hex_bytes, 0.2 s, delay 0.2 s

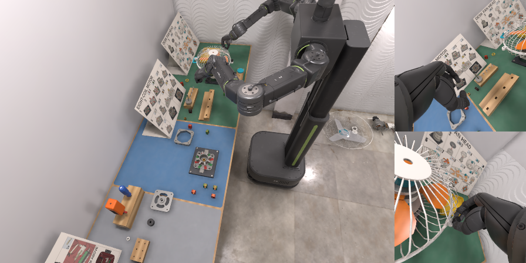R 110 940 1345, -2 100 6, -67 -6 74, 8, tips 12 27 104, 20 48 105, 5 48 105, -8 35 47, -18 35 43. L -42 816 890, 6 99 13, 89 0 -46, 12, tips 14 -22 90, 15 -56 92, 5 -37 62, -8 -34 55, -18 -34 49. Base. Camera 1127, -8 82 57, 100 9 0

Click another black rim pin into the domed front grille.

8047FA836800800800FE8800800800800800800800800800800800800800800800800800800800800800DBD800800800800800800800800800800800800800800800800800800
